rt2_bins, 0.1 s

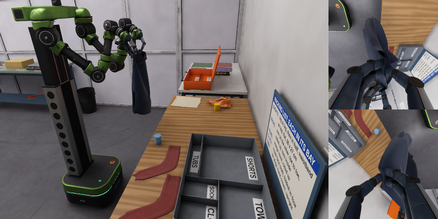R 588 -61 591, 43 7 -90, -79 51 -34, 0, tips 0 -8 146, 12 10 147, -12 6 146. L 589 55 591, 24 -38 -90, 97 0 26, 0, tips 0 11 144, 12 -7 145, -12 -4 146. Base. Camera 1107 -1450 849, -21 88 -42, 98 21 -5

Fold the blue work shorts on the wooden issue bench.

0 128 128 122 128 128 128 255 128 128 128 128 128 128 128 128 128 128 128 122 128 128 128 255 128 128 128 128 128 128 128 128 128 128 128 128
